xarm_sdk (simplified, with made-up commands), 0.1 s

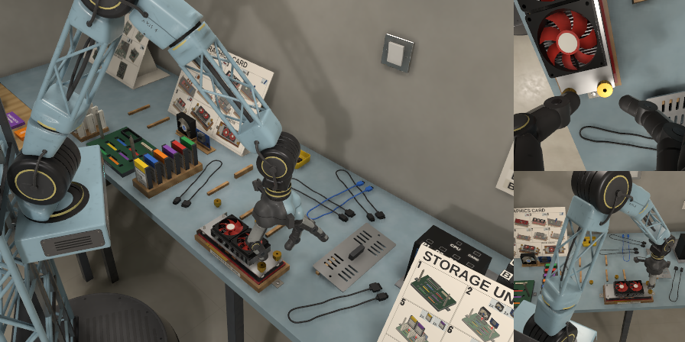R 564 -242 97, 1 -1 -100, 98 19 1, 48, tips 0 -36 176, 30 119 162, 0 35 178, -30 119 162. Base. Camera 275 -1038 983, 23 76 -61, 96 -28 0
arm.set_servo_cartesian([563.9, -242.1, 96.8, 179.7, 0.5, 101.2])
arm.set_gripper_position(270)
arm.move_thumb(0.0, -36.4, 176.2)
arm.move_index(30.3, 119.4, 161.7)
arm.move_middle(0.0, 35.3, 178.2)
arm.move_ring(-30.3, 119.1, 161.5)
base.move(0.0, 0.0, 0.0)

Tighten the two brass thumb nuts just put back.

arm.set_servo_cartesian([561.6, -246.6, 97.7, 180.1, 0.2, 105.2])
arm.set_gripper_position(386)
arm.move_thumb(0.0, -48.4, 176.2)
arm.move_index(30.3, 123.8, 157.7)
arm.move_middle(0.0, 46.3, 178.2)
arm.move_ring(-30.3, 124.0, 157.8)
